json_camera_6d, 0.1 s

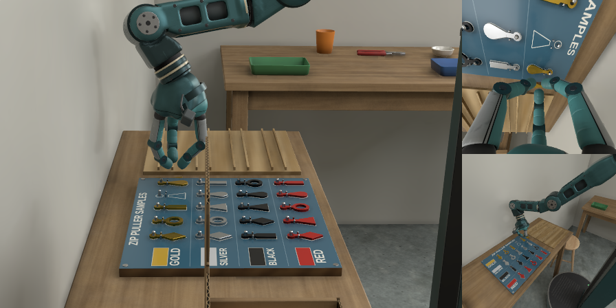R -101 9 1331, -10 89 44, -95 -22 23, 12, tips 0 -15 153, 12 7 152, -12 7 152. Base. Camera 1302, 2 -95 -33
{"arm": {"position": [-0.101, 0.009, 1.331], "rotation": [-0.298, 0.390, -0.871, -0.949, -0.221, 0.225], "gripper": 0.012, "thumb": [0.000, -0.015, 0.153], "index": [0.012, 0.007, 0.152], "middle": [-0.012, 0.007, 0.152]}, "base": [0.000, 0.000, 0.000]}

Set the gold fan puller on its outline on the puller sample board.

{"arm": {"position": [-0.099, 0.008, 1.338], "rotation": [-0.612, 0.285, -0.738, -0.786, -0.319, 0.529], "gripper": 0.012, "thumb": [0.000, -0.015, 0.153], "index": [0.012, 0.007, 0.152], "middle": [-0.012, 0.007, 0.152]}, "base": [0.000, 0.000, 0.000]}
